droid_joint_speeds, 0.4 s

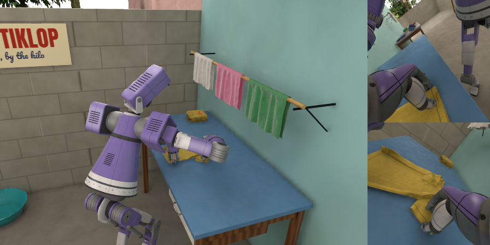R joints 68 79 -61 116 64 -38 12, 458 -285 816, 0 0 -100, 87 49 0, 33, tips 15 23 125, 21 70 125, 4 71 125, -12 71 121. L joints 92 15 -85 100 92 -67 -51, 335 -107 816, 0 1 -100, 62 78 1, 30, tips 15 -25 125, 21 -69 126, 4 -69 126, -12 -70 122. Torso joints 390. Base. Camera -1021 -858 1804, 82 40 -42, 45 -89 3

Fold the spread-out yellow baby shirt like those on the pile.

[0.01, -0.02, 0.00, 0.00, -0.01, -0.02, 0.01, 1.00, 0.008, 0.084, -0.031, -0.004, -0.047, -0.016, 0.000, -0.025, -0.008, 0.000, -0.015, 0.000, 0.00, 0.01, 0.01, 0.00, 0.01, -0.01, -0.01, 0.87, 0.005, -0.031, -0.007, 0.000, 0.017, -0.003, 0.000, 0.010, -0.003, 0.000, 0.015, 0.000, 0.000, 0.000, 0.000, 0.000]
